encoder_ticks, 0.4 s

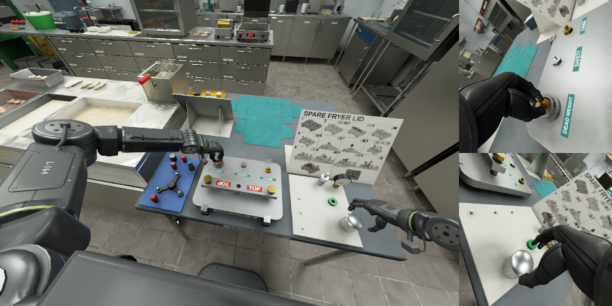R joints 95 99 -125 116 87 -27 -18, 379 -397 900, 0 0 -100, 87 49 0, 61, tips 12 3 104, 20 76 105, 5 76 105, -8 34 55, -18 33 50. L joints 83 46 -112 96 62 -27 25, 553 147 886, 5 0 -100, -74 67 -4, 9, tips 13 -28 105, 21 -49 106, 5 -50 106, -8 -35 47, -18 -35 42. Torso joints 772. Base. Camera 130 12 1439, 64 12 -76, 18 -98 0
3129,3177,628,3364,3041,1737,1839,61,12,3,104,20,76,105,5,76,105,-8,34,55,-18,33,50,2987,2574,779,3143,2750,1745,2332,9,13,-28,105,21,-49,106,5,-50,106,-8,-35,47,-18,-35,42,772,0,0,2048

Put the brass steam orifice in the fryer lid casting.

3129,3177,628,3364,3041,1736,1840,60,12,3,104,20,76,105,5,76,105,-8,34,55,-17,32,50,3035,2667,754,3118,3016,1762,2041,22,13,-20,105,21,-58,105,6,-59,106,-8,-35,48,-18,-34,43,772,0,0,2048
